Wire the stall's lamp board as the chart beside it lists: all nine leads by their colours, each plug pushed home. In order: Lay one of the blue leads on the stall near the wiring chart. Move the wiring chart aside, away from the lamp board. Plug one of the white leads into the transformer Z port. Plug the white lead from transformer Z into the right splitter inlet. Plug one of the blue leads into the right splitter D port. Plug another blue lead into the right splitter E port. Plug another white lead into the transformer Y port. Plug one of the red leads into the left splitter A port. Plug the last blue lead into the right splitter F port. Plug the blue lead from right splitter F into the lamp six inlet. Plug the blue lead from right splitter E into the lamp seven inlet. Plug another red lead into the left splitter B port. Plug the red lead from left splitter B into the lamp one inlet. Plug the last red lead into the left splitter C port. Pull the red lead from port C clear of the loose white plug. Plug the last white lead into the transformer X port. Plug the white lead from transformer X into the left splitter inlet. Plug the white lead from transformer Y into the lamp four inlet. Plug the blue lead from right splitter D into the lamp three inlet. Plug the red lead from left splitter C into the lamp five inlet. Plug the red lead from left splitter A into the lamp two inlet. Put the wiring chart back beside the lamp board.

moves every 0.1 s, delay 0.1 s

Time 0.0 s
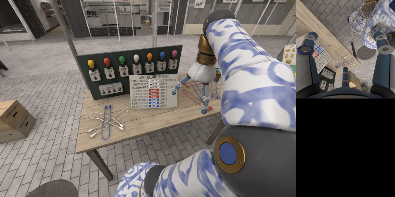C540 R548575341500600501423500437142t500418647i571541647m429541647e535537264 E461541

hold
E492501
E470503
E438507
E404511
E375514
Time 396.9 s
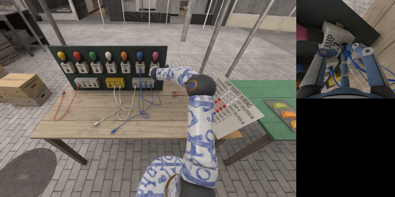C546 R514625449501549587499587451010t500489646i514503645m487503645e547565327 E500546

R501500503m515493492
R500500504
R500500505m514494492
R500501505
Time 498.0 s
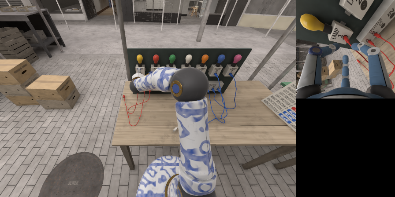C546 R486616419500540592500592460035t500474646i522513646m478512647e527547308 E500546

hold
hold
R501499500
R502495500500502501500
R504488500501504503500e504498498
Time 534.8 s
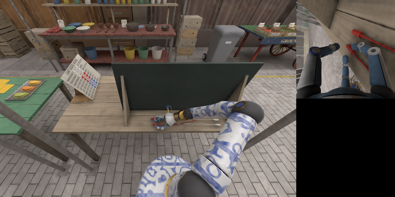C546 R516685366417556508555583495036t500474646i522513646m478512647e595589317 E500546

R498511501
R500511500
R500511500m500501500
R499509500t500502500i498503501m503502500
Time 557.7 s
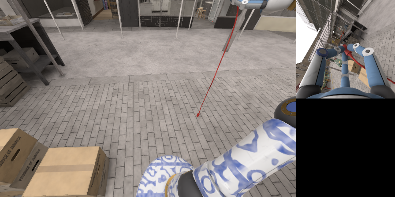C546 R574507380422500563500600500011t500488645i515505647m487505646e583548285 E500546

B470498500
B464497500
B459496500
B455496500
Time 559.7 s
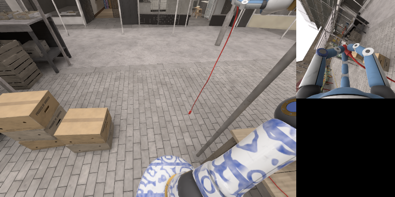C546 R574507380422500563500600500011t500488645i515505647m487505646e583548283 E500546

B425493500
B426493500
B428494499
B431494499
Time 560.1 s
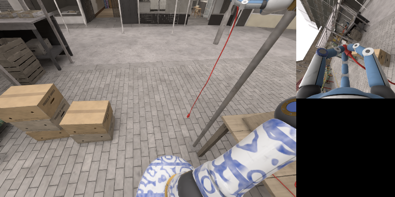C546 R574507380422500563500600500011t500488645i515505647m487505646e583548287 E500546

B434494500
B437494500
B440495500
B443495500
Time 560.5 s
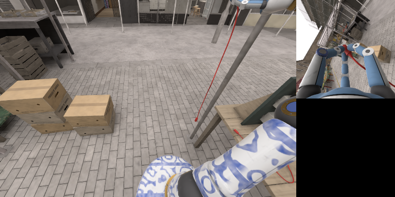C546 R574507380422500563500600500011t500488645i515505647m487505646e583548284 E500546

B447495500
B452496500
B457496500
B461497500
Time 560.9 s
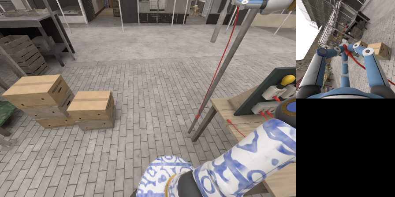C546 R574507380422500563500600500011t500488645i515505647m487505646e583548285 E500546

B466497500
B471498500
B476498500
B481498500
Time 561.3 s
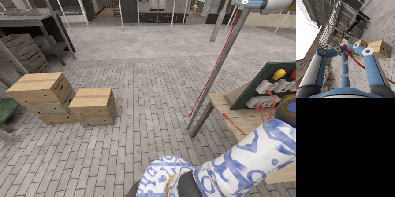C546 R574507380422500563500600500011t500488645i515505647m487505646e583548283 E500546

B487498500
B493499500
B497500499
B497497497
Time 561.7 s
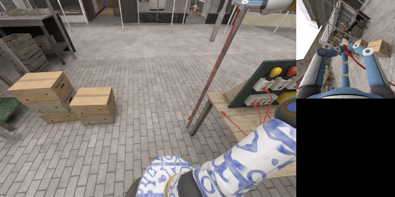C546 R574507380422500563500600500011t500488645i515505647m487505646e583548283 E500546

B493493493
B488489488
B484485484
B480481480
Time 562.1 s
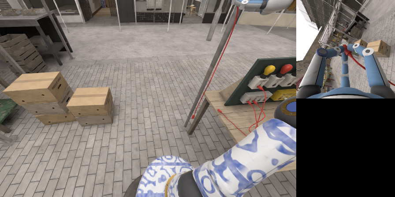C546 R574507380422500563500600500011t500488645i515505647m487505646e583548283 E500546

B476478476
B473475472
B470472470
B467470468
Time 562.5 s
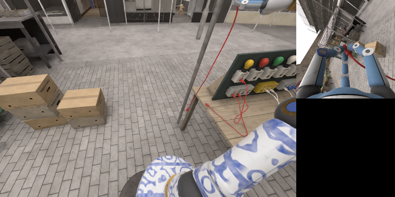C546 R574507380422500563500600500011t500488645i515505647m487505646e583548283 E500546

B465468466
B463467464
B463466463
B463466463
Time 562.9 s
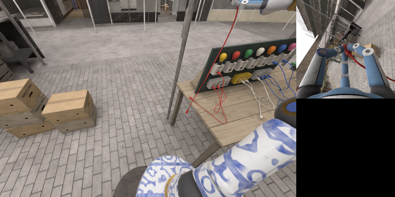C546 R574507380422500563500600500011t500488645i515505647m487505646e583548283 E500546

B463467463
B463468464
B465469466
B468470468
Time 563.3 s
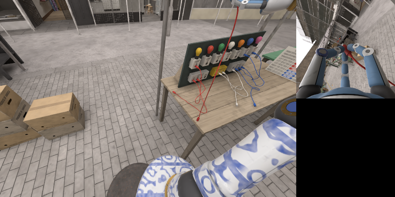C546 R574507380422500563500600500011t500488645i515505647m487505646e581548286 E500546

B470472471
B473475474
B477479477
B481482480
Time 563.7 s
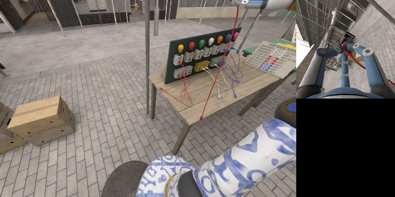C546 R574507380422500563500600500011t500488645i515505647m487505646e583548284 E500546

B485486485
B489490489
B493494493
B498496498
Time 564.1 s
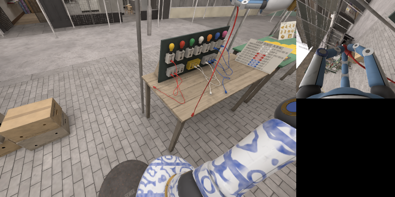C546 R574507380422500563500600500011t500488645i515505647m487505646e583548284 E500546

B502495503
B505489507
B508481510
B511474514
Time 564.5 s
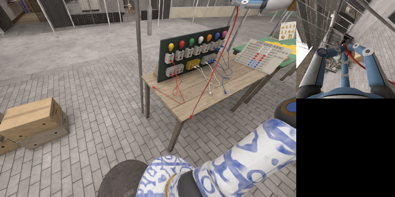C546 R574507380422500563500600500011t500488645i515505647m487505646e582548283 E500546

B514468518
B516462521
B519456524
B521450527
